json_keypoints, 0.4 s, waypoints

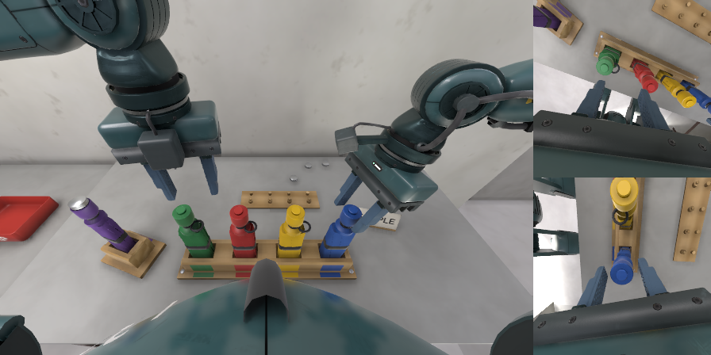R 307 -149 213, -6 24 -97, 97 26 0, 48. L 303 111 283, 0 0 -100, 17 -98 0, 52. Base. Head 0 45. Camera 111 0 498, 71 0 -71, 0 -100 0
{"right": {"points": [314.7, -177.5, 329.3, 274.4, -158.0, 212.8, 340.5, -140.4, 213.0]}, "left": {"points": [303.7, 111.4, 402.9, 309.6, 75.9, 283.0, 297.1, 146.6, 282.9]}, "base": [0.0, 0.0, 0.000], "head": [-0.001, 0.786]}

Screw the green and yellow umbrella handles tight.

{"right": {"points": [314.1, -175.0, 358.6, 278.7, -170.8, 238.4, 335.3, -126.0, 245.1]}, "left": {"points": [306.5, 139.9, 384.6, 336.2, 119.3, 264.7, 276.9, 159.8, 264.5]}, "base": [0.1, 0.0, 0.000]}
